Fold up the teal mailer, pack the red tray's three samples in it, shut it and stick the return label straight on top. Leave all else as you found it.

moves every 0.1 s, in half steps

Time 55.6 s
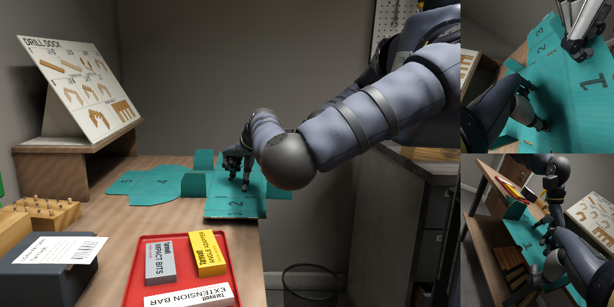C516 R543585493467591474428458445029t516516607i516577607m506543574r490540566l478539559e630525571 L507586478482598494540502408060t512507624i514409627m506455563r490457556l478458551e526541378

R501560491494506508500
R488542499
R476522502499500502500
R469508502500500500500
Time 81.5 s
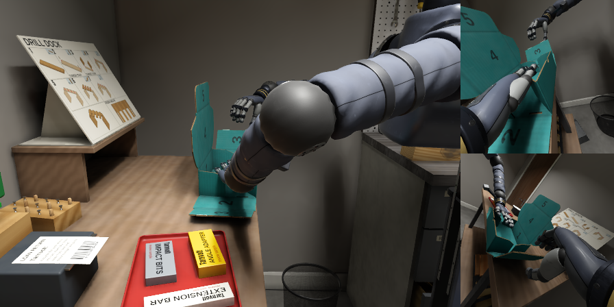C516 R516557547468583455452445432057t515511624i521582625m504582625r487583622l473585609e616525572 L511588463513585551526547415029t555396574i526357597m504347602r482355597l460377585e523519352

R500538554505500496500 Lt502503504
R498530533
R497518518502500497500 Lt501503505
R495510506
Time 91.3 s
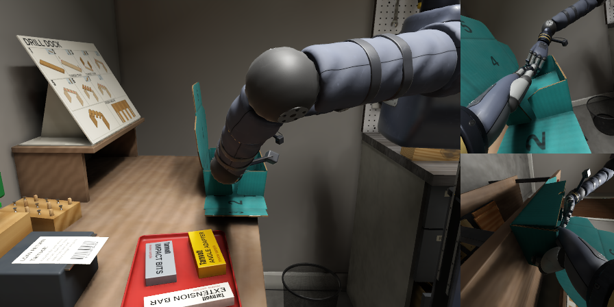C516 R500581514426568499502500400003t514538623i522556624m505557624r488557621l473557609e606536566 L507583463517585550519547414029t556396574i526357597m504347602r482355597l460377585e519508357

R501500498499500502500t503528487i499486494m500494498r500495498
Rt504532483i498483492m500493497
R500502500t505536480i498481491m500492496r501494498l501498500
Rt505538478i498480491m500491496r501493497
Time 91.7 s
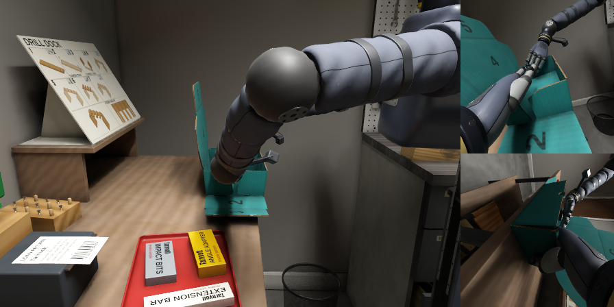C516 R501581514426567499502500400003t514538623i520557624m504557624r487557622l473557609e606536566 L507583463517585550519547414029t556396574i526357597m504347602r482355597l460377585e519508357

R500502500t504535480i500481491m500492496
R500510500t502528486i499486493m500494497r501495498
R502518501t501523490i498488495m500496498
R502522501499502502500t501520492i500490497m500497499r500496498l500500499
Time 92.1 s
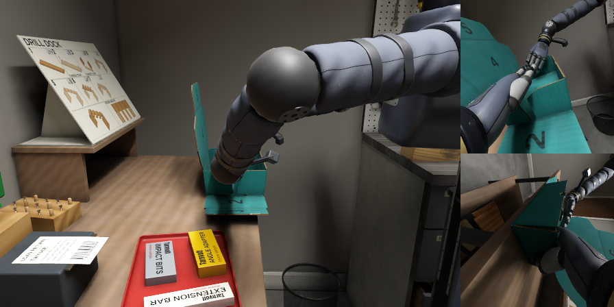C516 R501582514426568499502500400004t514538623i520557624m504557624r488557622l473557609e606537566 L508583463517585550519547414029t556396574i526357597m504347602r482355597l460377585e519508357

R500528500t500518493i500491497m500497499
R502534501500502503500t504517494i500492497m500498499r500497499
R500538503500504503500t504516494i500493497r501498499
R500544503t504515495i500494498l500501500
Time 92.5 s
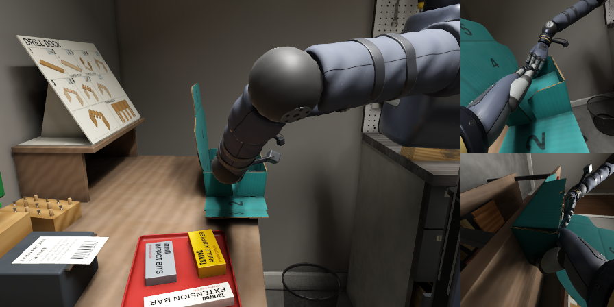C516 R501582513427568501499500400005t512538623i521557624m504558624r488558622l472558609e606537566 L508583462517585550519547414029t556396574i526357597m504347602r482355597l460377585e519508357

R500550503500502503500t504514495m500498500
R500554503500502503500t504513496r500498499
R500556503i500494498
R500556503501500506500i500495498m500498499
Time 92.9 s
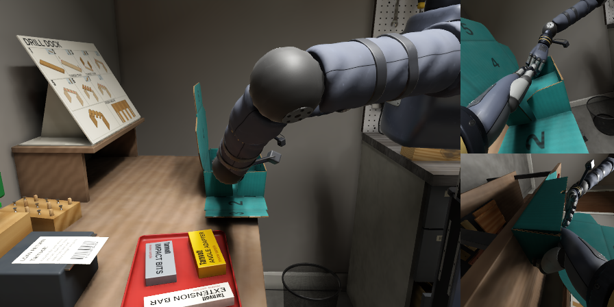C516 R501584513428570503496500400005t511537623i521556624m504558624r488558621l472559609e605537566 L508583462516585550519547414029t556396574i526357597m504347602r482355597l460377585e519508357

hold
Rr500499500
hold
Rt505513496
hold
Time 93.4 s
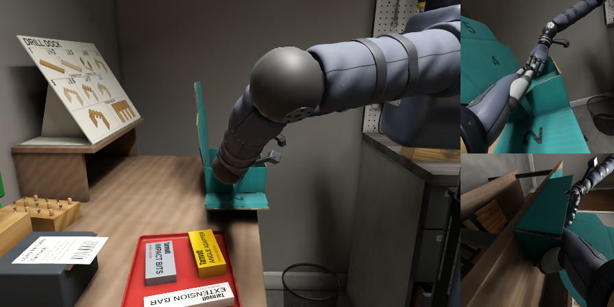C516 R501584513429570504495501400005t511537623i521557624m504558624r487557621l472559609e605537566 L508583462516585550519547414029t556396574i526357597m504347602r482355597l460377585e519508357

L496502499
R499542502 L512490469498492499500
R499538502499498509500 L530478435498482499500
R500532500499500509500 L532480415501484498500
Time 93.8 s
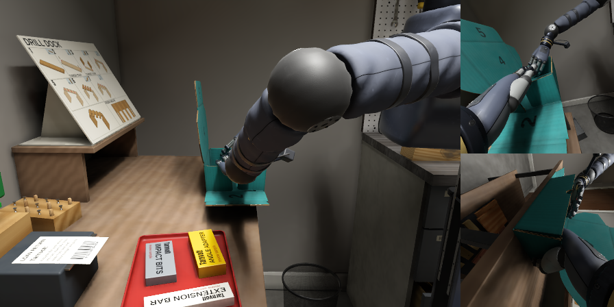C516 R501584514429570505494501400005t511537623i521557624m504558624r487558621l472559609e605537566 L513580452512585551526547415029t556396574i526357597m504347602r482355597l460377585e524509345

R500526500499500509500 L522488408500490500500
R499522502497500510500 L514500406498494499500
R499520502499502509500 L508504410
R499518502 L503498421500496503500
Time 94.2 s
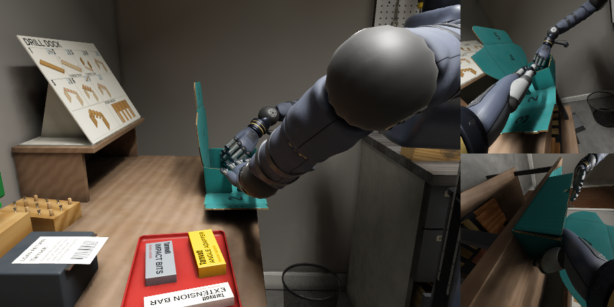C516 R501584514429570506492500400005t512537623i521557624m504558624r487558622l472559609e606537566 L516579433510585551529547417029t556396574i526357597m504347602r482355597l460377585e536505327

R500516500 L496488438503490507500
L490472463503482512500
L485460484503476517500
L486466495502478514500
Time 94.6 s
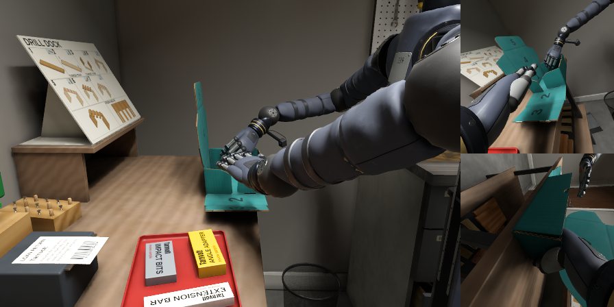C516 R501584514428569506492500400006t512537623i521557624m504558624r487558622l472559609e606537566 L514572423493584554536552423029t556396574i526357597m504347602r482355597l460377585e550507315

L490476497502484511500
L490480500501488508500
L492480501501490508500
L490480500503488510500
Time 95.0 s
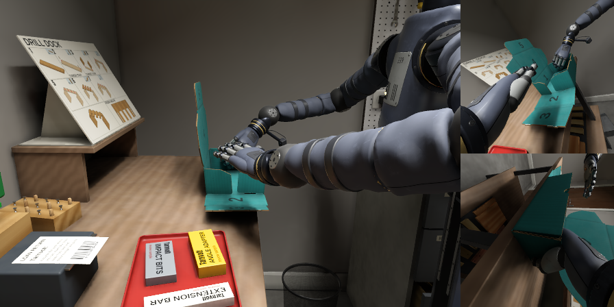C516 R501584514428569506492500400006t512537623i521557624m504558624r487558622l472559609e606537566 L512567423482583554539556427029t556396574i526357597m504347602r482355597l460377585e559515311

L490480497503488510500
L490478497503486510500
L487476498502486511500
L488482499501488508500
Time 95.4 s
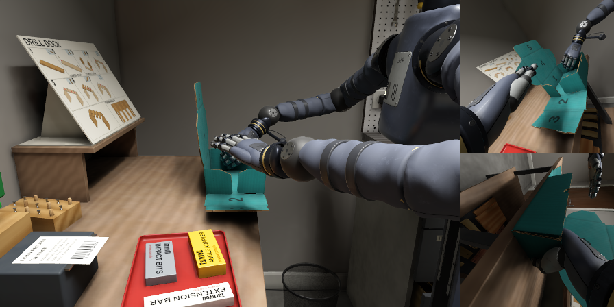C516 R501584514428569506492500400006t512537623i521557624m504558624r487558622l472559609e606537566 L510562422471580552542560432029t556396574i526357597m504347602r482355597l460377585e568524310

L490486500503490507500
L494492501501494506500
L496496502500496503500
L496498502500498500500
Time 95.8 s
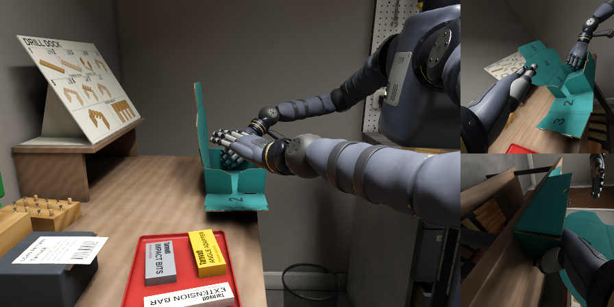C516 R501584514428569506492500400006t512537623i521557624m504558624r487558622l472559609e606537566 L509560421466578552543562435029t556396574i526357597m504347602r482355597l460377585e571528310

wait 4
L498502503
hold
hold
L498500503
Lt509506504i499504505m500502502
Lt522530519i498513514m500512510r501505505l500501501
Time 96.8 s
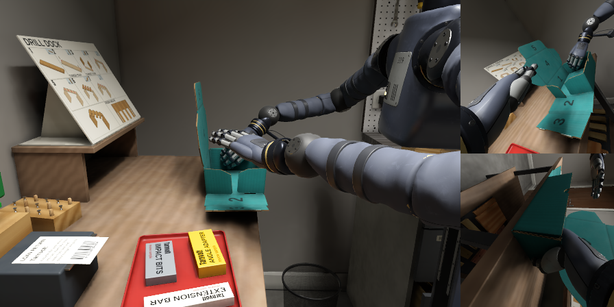C516 R501584514428569506492500400006t512537623i521557624m504558624r487558622l472559609e606537566 L509560422466579552543562434030t558397575i526358598m504347603r482355597l460377585e571528310

Lt516560537i496523519m500528518r503515513l503505506
Lt483583545i496531521m500533518r504529520l507512512
Lt445586532i497523513m500530512r504524515l509513512
Lt448554514m500520505r502517508l508513510
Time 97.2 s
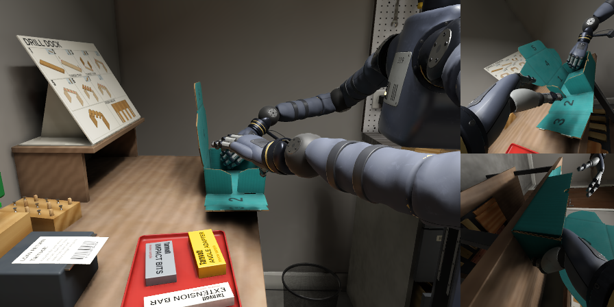C516 R501584514428569506492500400006t512537623i521557624m504558624r487558622l472559609e606537566 L509560422466579552543562434080t552482624i522391623m504383624r486381617l467387596e571528310

Lt469531499r501512505l505508506
Lt488513497
Lt492506498i500501500
R500518500503500507500
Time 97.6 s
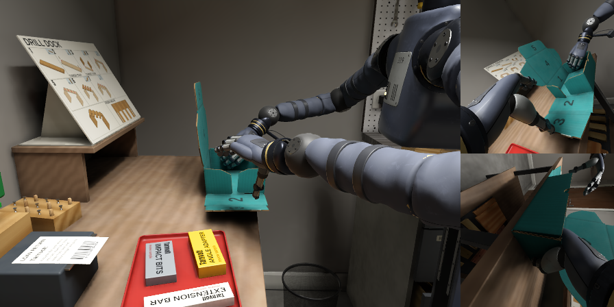C516 R501584514428569506492500400006t512537623i521557624m504558624r487558622l472559609e606537566 L509560422466579552543562434096t520511624i521394624m504393625r487392621l471395602e571528310

R500520500507500507500
R500522500507498507500
R500524500505498506500 L498502503
hold
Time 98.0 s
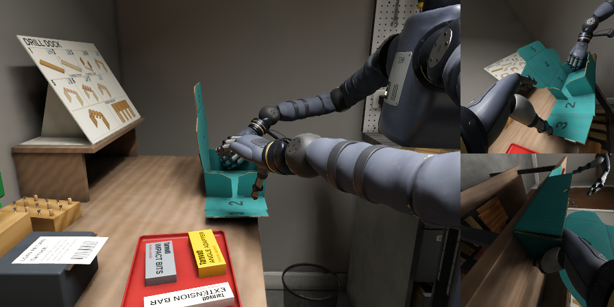C516 R501584513428569509492505400005t512537623i521557624m504558624r487558622l472559609e605537566 L509560421466579552543562434096t515512623i521394624m504393625r487393622l472395602e571529310

R500524500503498507500
hold
hold
hold
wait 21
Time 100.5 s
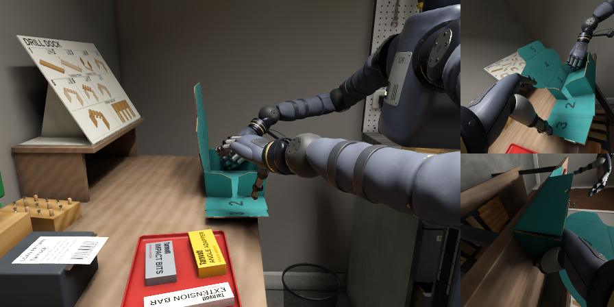C516 R501584513428569510492506400006t512537623i521557624m504558624r487558622l472559609e605537566 L509560422466579552543562434096t515512623i521394624m504393625r487393622l472395602e571529310

L494502508498498499500t500498501i500502501m500503500r500503500l500502501
L491502513497496498500t500495501i500505501m500505500r500504500l500503502
L489502515497494498500i500505501m500501500r500505500l500503502
L489502515498494496500t500488503i500508502m500501501r500506500l500504502
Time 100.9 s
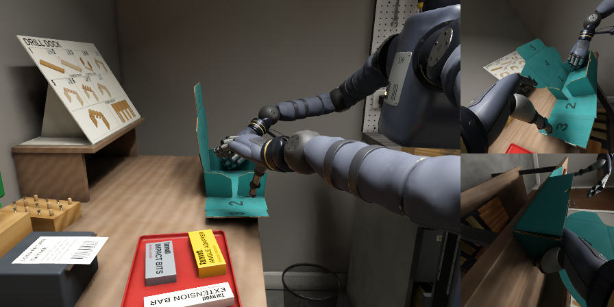C516 R501584513428569509492506400006t512537623i521557624m504558624r487558622l472559609e605537566 L508560423465580549546560435095t515508624i521399625m504397625r487397622l472398604e569532312

L489502515496494495500t500497500i500503500m500504500r500503500l500501501
L489502515495494496500t500495501i500504501m500503500r500505500l500504502
L491504516497494498500t500483502i499510501m500506500
L491504516497494498500t500499499i500503500m500505500r500505500l500504502
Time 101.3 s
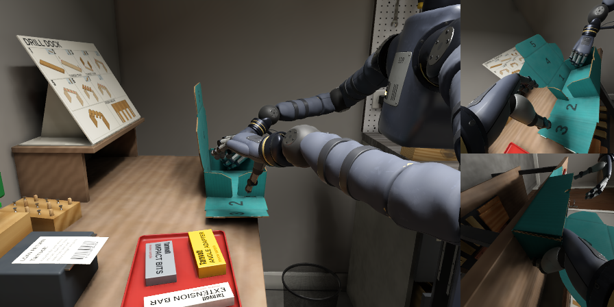C516 R501584513428569509492506400006t512537623i521557624m504558624r487558622l472559609e605537566 L506560426465582546550557436080t515498626i521406626m504400625r487403622l472403606e567536315

L489502515497494498500t500504498m500505500r500504500l500503501
L489502515496494495500t500505498i500499499m500505500r500505500l500504502
L489502515496492495500t500501499i500502499m500505500
L489502515497492498500t500497500m500505500r500505500l500504502
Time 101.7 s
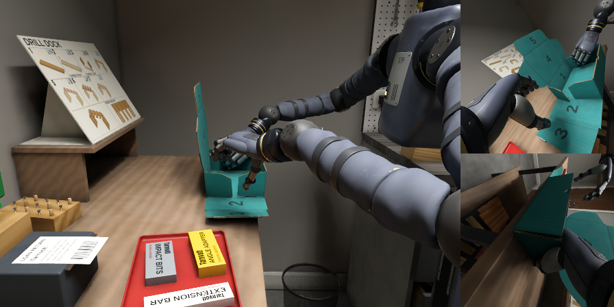C516 R501584513428569509492506400006t512537623i521557624m504558624r487558622l472559609e605537566 L505561429466584542555554437076t515499625i521409626m504407625r487409622l472407608e564541319

L489502515497494498500t500497500i500504500m500505500
L489502515497494498500t500497500i500505500m500505500r500505500l501505501
L489502515497494498500t500497500i500505500m500505500r500504500l500503500
L491504516498494496500t500493500i500505500m500505500r500505500l500502499
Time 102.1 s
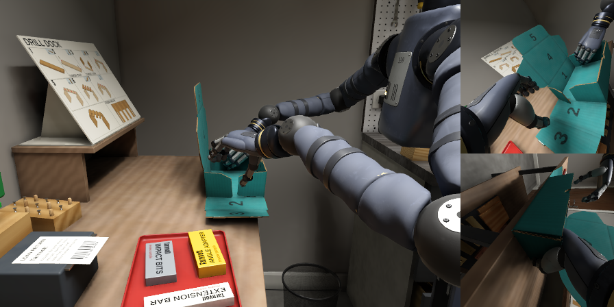C516 R501584513428569509492506400006t512537623i521557624m504558624r487558622l472559609e605537566 L503561432465585538559552438067t515495625i521414625m504413625r487414622l473415610e562545324

L489504515496494495500t500497500i500505500m500505500r500504500l499499499
L489502515495494496500t500494500i500505500m500505500r500505500
L491502516497494498500t500497500i500505500m500505500r500504500l500503499
L491502513497494498500t500493500i500505500m500505500r500505500
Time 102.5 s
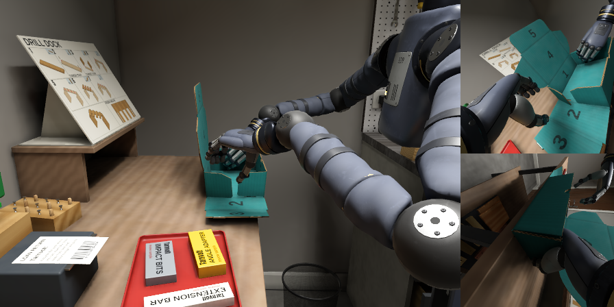C516 R501584513428569509492506400006t512537623i521557624m504558624r487558622l472559609e605537566 L502561435466587535563549440054t515489625i521420625m504420625r487420622l472416609e559549329

L489502515497494498500t500496500i500504500m500505500l500504500
L489502515498494496500t500496500i500505500m500505500r500505500l500506500
L489502515498494496500t500496500i500504500m500504500
L491504516495494496500t500496500i500505500m500505500r500505500l500505500
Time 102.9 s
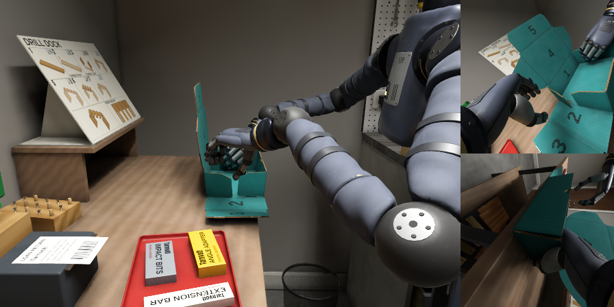C516 R501584513428569509492506400006t512537623i521557624m504558624r487558622l472559609e605537566 L500561437466589532567546442043t515484625i521426625m504426625r487425622l473423609e556552334

L489504515495494496500t500495500i500504500r500504500l500504500
L489502515497494498500t500495500i500505500m500505500r500505500l500505500
L489502515497494498500t500495500i500504500r500504500l500505500
L489502515498494496500t500494500i500505500m499505500r500505500l500505500
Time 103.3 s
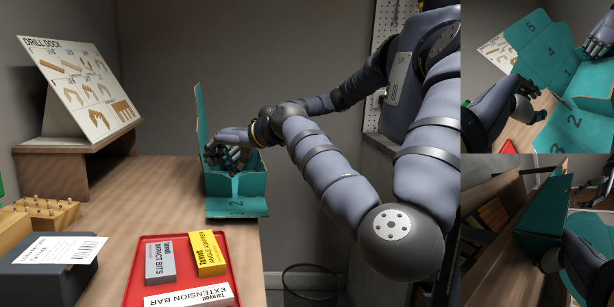C516 R501584513428569509492506400006t512537623i521557624m504558624r487558622l472559609e605537566 L499562440467590528570543444033t515479625i521431625m505431625r487430622l473428609e553554339

L489502515498494496500t500494500r500504500l500504500
L489504515495494496500t500494500i500505500m500505500r500505500l500505500
L489504515495494496500t500494500m500504500l500504500
L491504516497494498500t500490497i500505499m500503499r500505500l500505500
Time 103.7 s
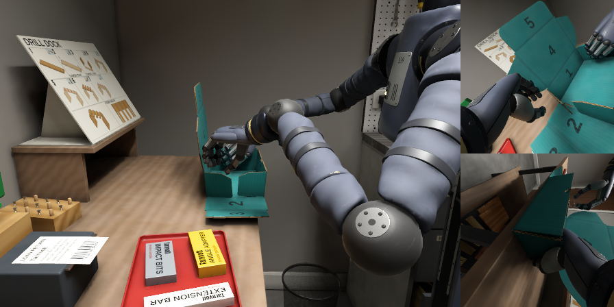C516 R501584513428569509492506400006t512537623i521557624m504558624r487558622l472559609e605537566 L497562443468592524575540447019t515471625i521437625m504437625r487437622l472435609e550556345

L492510514497494498500t502477492i500512496m500506498r500503500
L495518511498494496500t500497499i500502500m500501500
L497532508500492497500t501491497i500504499m500503499
L501544506500490500500t499509504i500496502m500500501e520520510
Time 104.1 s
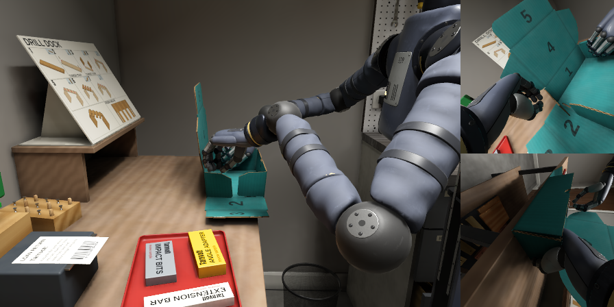C516 R501584513428569509492506400006t512537623i521557624m504558624r487558622l472559609e605537566 L496566445468593521578538450002t516459621i521443624m504440624r488440622l472438609e551559349

L506548509500488500500t500499500i500501500m500501500e522522514
L508542516500486500500t499508503i500497501m500498501
L511526530500480500500m500500501
L511512543498476499500
